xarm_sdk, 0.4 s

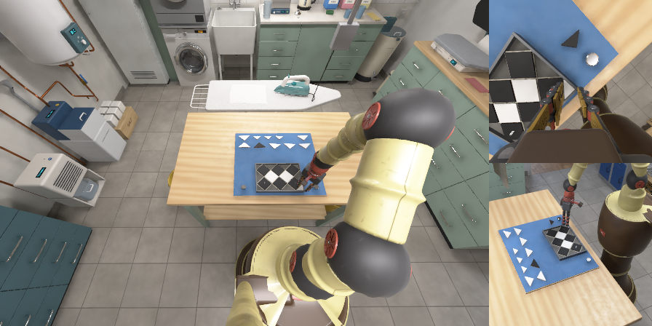R 413 -133 947, 0 0 -100, -71 -71 0, 32. Base. Camera 45 189 1809, 51 0 -86, 0 -100 0
arm.set_servo_cartesian([413.1, -133.1, 946.9, -179.9, 0.0, -44.8])
arm.set_gripper_position(205)
base.move(0.0, 0.0, 0.0)

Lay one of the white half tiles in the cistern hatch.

arm.set_servo_cartesian([478.7, -149.9, 961.0, -180.0, 0.0, -54.0])
arm.set_gripper_position(314)
